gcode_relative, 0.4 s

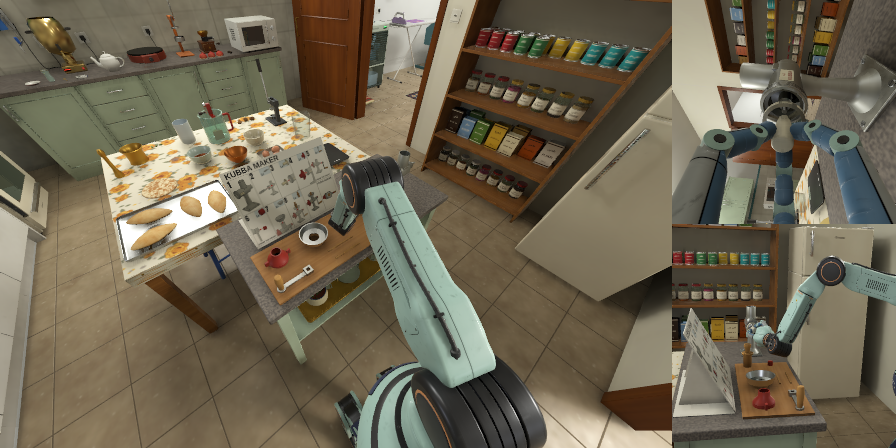R 619 -321 147, 45 -89 2, 38 17 -91, 16, tips 0 -17 146, 13 8 146, -13 8 146. Base. Camera 42 173 731, 59 -31 -75, -47 -88 0

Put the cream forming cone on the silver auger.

G91 G1 X3.5 Y-4.9 Z2.3 A-0.3 B-0.4 C-7.5 S1.2
